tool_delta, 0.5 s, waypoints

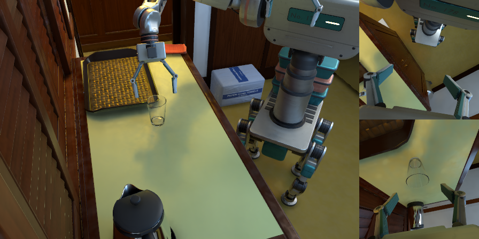R -84 690 911, 11 82 -56, 98 0 20, 126. L 391 484 1069, 0 100 0, 88 0 -48, 144. Camera 834, 0 67 75, 100 0 0

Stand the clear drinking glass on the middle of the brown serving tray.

R532498549500500500500 L500500500
